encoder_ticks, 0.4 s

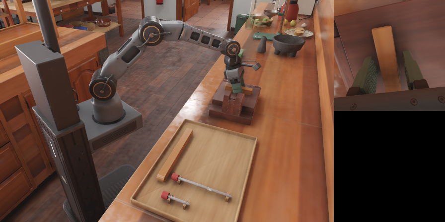R joints 37 38 73 -13 52 36, 522 -392 86, 14 -32 -94, -92 -39 0, 44. Torso joints 476. Base. Camera -381 -911 643, 55 61 -57, 74 -67 -1
2471,2475,2878,1902,2642,2460,44,476,0,0,2048

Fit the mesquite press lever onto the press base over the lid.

2472,2467,2864,1906,2663,2452,44,476,0,0,2048
